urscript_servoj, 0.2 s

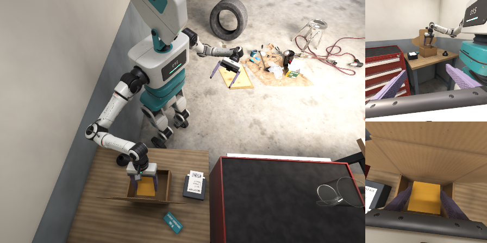R joints 5 72 9 109 -128 99 64, 425 -565 165, 26 -35 -90, -81 -59 0, 91. L joints -9 40 24 113 -58 90 -59, 343 221 218, 12 -97 -20, -98 -15 13, 128. Torso joints 392. Base. Camera 656 -516 1058, -33 36 -88, 77 64 -3
servoj([0.0950, 1.2487, 0.1536, 1.9084, -2.2357, 1.7258, 1.1197]) # right
rq_move(73) # right
servoj([-0.1600, 0.6992, 0.4187, 1.9735, -1.0140, 1.5725, -1.0210]) # left
rq_move(0) # left
set_torso([0.392])
set_base([0.000, 0.000, 0.0000])

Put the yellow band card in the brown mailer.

servoj([0.0444, 1.2178, 0.1450, 1.8943, -2.2794, 1.6705, 1.1202]) # right
rq_move(80) # right
set_base([0.000, 0.000, -0.0003])
